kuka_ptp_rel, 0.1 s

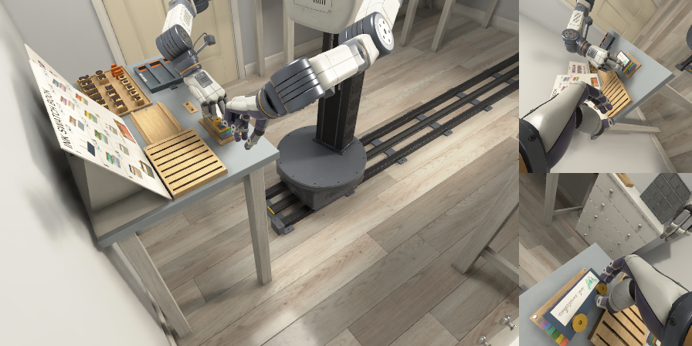R joints 82 12 -84 60 108 -64 -50, 615 52 876, 0 0 -100, -3 100 0, 32, tips 15 23 125, 24 70 125, 6 71 126, -10 40 66, -21 39 59. L joints 82 24 -34 26 85 -101 -106, 710 276 977, 27 -17 -95, 23 97 -11, 13, tips 15 -33 125, 24 -60 125, 7 -61 126, -10 -40 66, -21 -39 60. Torso joints 622. Base. Camera 1077 716 1467, -46 -51 -72, -69 72 -6

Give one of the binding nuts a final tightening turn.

R: PTP_REL {A1 -0.23, A2 -0.06, A3 -0.01, A4 -0.12, A5 -0.11, A6 0.13, A7 -0.15}
R: GRIP(32.1)
L: PTP_REL {A1 0.02, A2 -0.01, A3 -0.01, A4 -0.07, A5 -0.01, A6 0.00, A7 -0.04}
L: GRIP(13.6)
